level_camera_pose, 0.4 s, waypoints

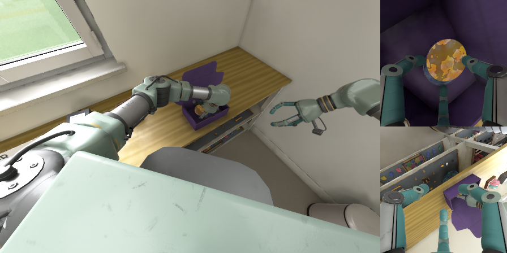R 392 484 321, -56 82 13, -78 -58 25, 62, tips 0 -39 147, 34 20 146, -34 19 146. L 88 629 490, -20 92 35, -46 -40 79, 77, tips 0 46 147, 40 -23 147, -40 -24 147. Base. Head 15 59. Camera 664, 0 86 51, 100 0 0
R598621330444582513422442525062t500500500i500500500m500500500 L522657372480592535454460579077t500500500i500500500m500500500 B500500500 E500500

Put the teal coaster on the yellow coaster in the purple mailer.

R598621330444582513422443525062 L523638371480591535454460579077 E499500
